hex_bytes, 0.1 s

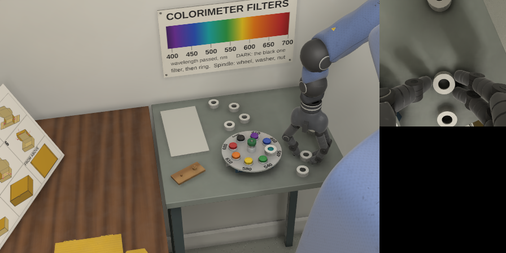R 298 1204 1295, 0 100 0, 90 0 -44, 34, tips 0 -29 176, 15 28 178, -15 27 178. Camera 1226, -3 64 77, 100 5 0

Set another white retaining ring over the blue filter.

800800800800800800D518008008008007ED8018007E3801
